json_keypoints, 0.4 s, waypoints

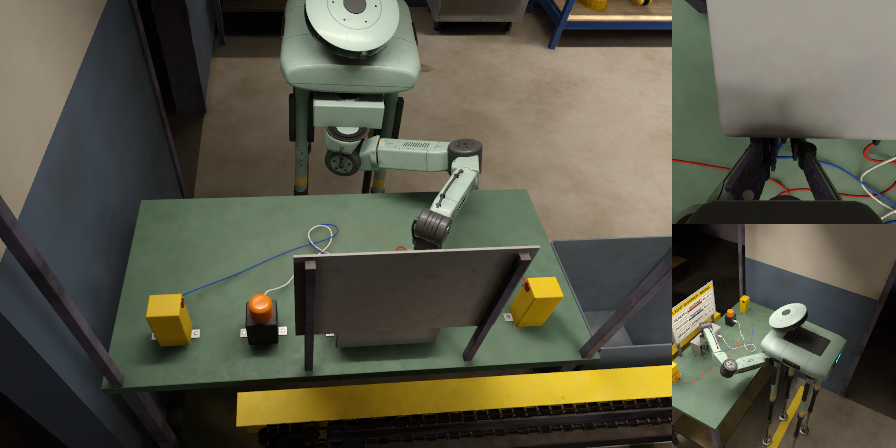R 686 179 63, 9 1 -100, 9 -100 0, 14. Base. Camera 1387 -95 1187, -64 5 -77, 1 100 5
{"arm": {"points": [674.8, 178.6, 182.3, 684.3, 196.3, 62.7, 687.4, 162.6, 62.8]}, "base": [0.0, 0.0, 0.000]}

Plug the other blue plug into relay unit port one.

{"arm": {"points": [673.4, 179.0, 181.5, 683.4, 205.1, 62.0, 687.7, 153.3, 62.3]}, "base": [-0.5, -0.3, 0.000]}
